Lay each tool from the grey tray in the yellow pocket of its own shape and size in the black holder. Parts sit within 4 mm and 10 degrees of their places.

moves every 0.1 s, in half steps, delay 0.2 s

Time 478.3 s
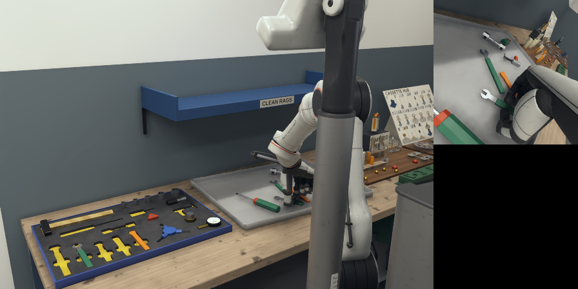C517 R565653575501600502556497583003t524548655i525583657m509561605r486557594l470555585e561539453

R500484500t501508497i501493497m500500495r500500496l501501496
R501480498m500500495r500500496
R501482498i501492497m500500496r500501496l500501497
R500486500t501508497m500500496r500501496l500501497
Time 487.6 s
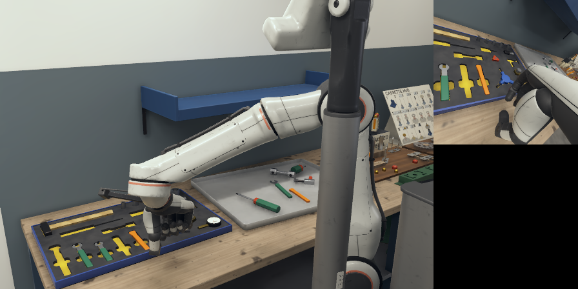C517 R463640486495600507520494598012t524542654i524591657m509561605r486557594l469555585e560537438

B508449502
B506459501
B504472501
B502487500
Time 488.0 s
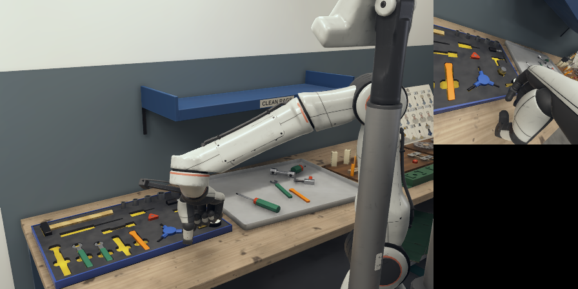C517 R483639498495600507520494598012t524542654i524591657m509561605r486557594l469555585e579537451

hold
hold
hold
hold
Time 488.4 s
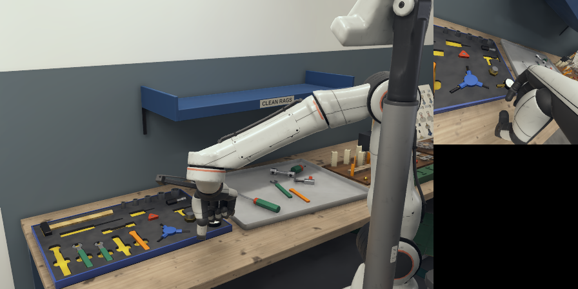C517 R489639502495600507519495598012t524542654i524591657m509561605r486557594l469555585e586537455

hold
R508488506500492500500t500496500i500504499
R512480515499484502500
R519480524499476502500i500503500
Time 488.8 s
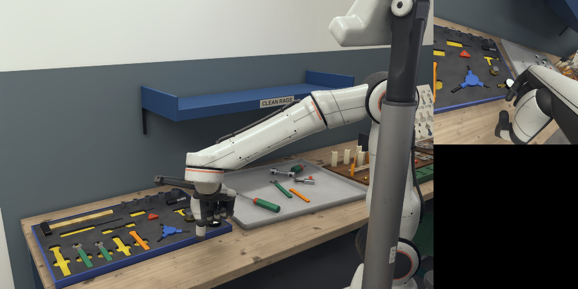C517 R489639502495600507519494598013t524542654i524591657m509561605r486557594l469555585e585537455

R525486529501468503500
R528490533500464504500
R530492534500464504500
R530496534501464503500
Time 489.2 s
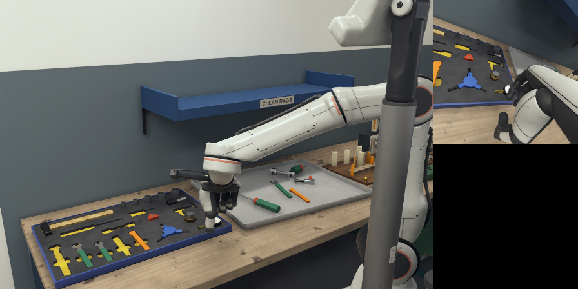C517 R493636507493600505498495600018t524539654i524595656m509561606r486557594l469555585e596537453

R528498533501464503500
R528500533498464504500
R530500534498464504500
R526500532500466504500
